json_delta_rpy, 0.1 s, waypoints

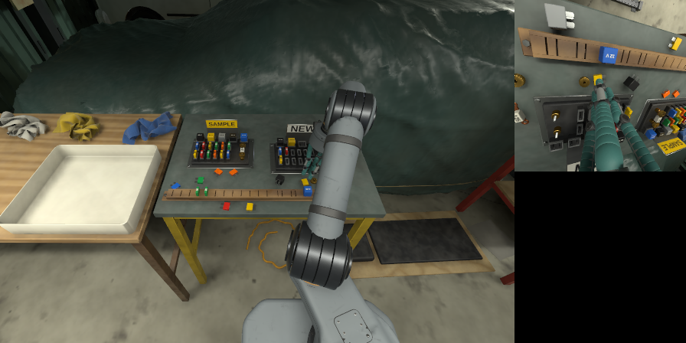R 624 -25 57, -6 20 -98, -78 61 18, 18. Base. Head 0 49. Camera 18 169 756, 66 0 -75, 0 -100 0

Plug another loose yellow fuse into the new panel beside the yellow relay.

{"arm": {"position": {"x": 0.4, "y": -2.1, "z": -1.1}, "rotation": {"roll": 3.8, "pitch": 7.5, "yaw": -19.7}, "grip": 0.34}, "base": {"forward": 0.0, "left": 0.2, "turn_left": 0.0}}
